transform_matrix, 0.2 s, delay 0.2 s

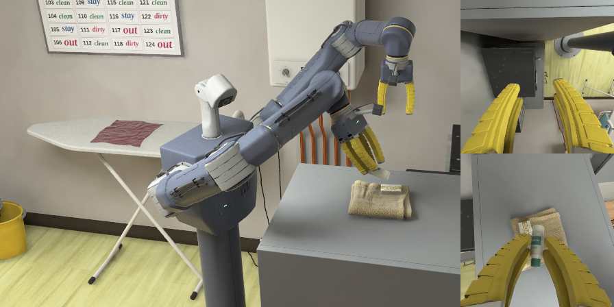R 611 -29 104, 54 4 -84, 9 -100 1, 22. L 519 289 127, 0 0 -100, -90 -43 0, 60. Camera 1333 -1443 946, -58 68 -44, 78 62 -8
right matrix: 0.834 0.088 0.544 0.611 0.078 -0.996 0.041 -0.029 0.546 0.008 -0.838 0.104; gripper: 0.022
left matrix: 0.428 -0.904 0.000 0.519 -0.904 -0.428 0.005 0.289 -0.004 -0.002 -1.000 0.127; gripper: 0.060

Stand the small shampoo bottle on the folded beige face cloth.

right matrix: 0.835 0.473 0.283 0.623 0.449 -0.881 0.147 -0.023 0.319 0.004 -0.948 0.108; gripper: 0.015
left matrix: 0.428 -0.904 -0.001 0.520 -0.904 -0.428 0.005 0.289 -0.005 -0.001 -1.000 0.127; gripper: 0.059
